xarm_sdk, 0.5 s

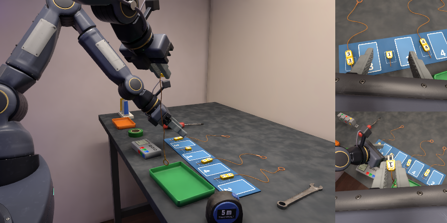R 472 49 1116, 59 49 -64, 65 -76 0, 15. L 581 180 904, 72 -16 -67, -21 -98 0, 66. Camera 267 -542 1182, 33 91 -26, 94 -35 0
right.set_servo_cartesian([471.9, 49.3, 1116.5, 179.7, -50.1, 40.5])
right.set_gripper_position(114)
left.set_servo_cartesian([581.1, 179.6, 903.9, 179.9, -47.7, -12.3])
left.set_gripper_position(509)

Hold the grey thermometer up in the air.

right.set_servo_cartesian([472.5, 49.6, 1116.3, 179.7, -50.1, 40.4])
right.set_gripper_position(1)
left.set_servo_cartesian([540.7, 209.8, 905.3, 179.4, -48.1, -31.7])
left.set_gripper_position(665)
